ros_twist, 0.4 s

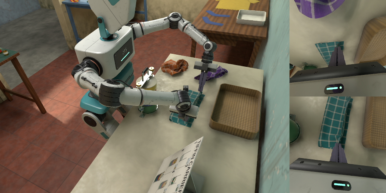R 530 -110 42, 1 42 -91, 100 -3 0, 2. L 556 157 42, -1 -50 -87, 100 -3 1, 2. Base. Camera 661 -837 855, -33 67 -66, 92 39 -6

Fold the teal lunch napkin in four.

right_twist: {linear: {x: -0.067, y: 0.004, z: 0.070}, angular: {x: -0.14, y: -0.01, z: 0.00}}
right_gripper: {position: 0.000}
left_twist: {linear: {x: -0.069, y: 0.008, z: 0.072}, angular: {x: 0.00, y: 0.00, z: 0.00}}
left_gripper: {position: 0.000}
cmd_vel: {linear: {x: 0.000, y: 0.000}, angular: {z: 0.000}}
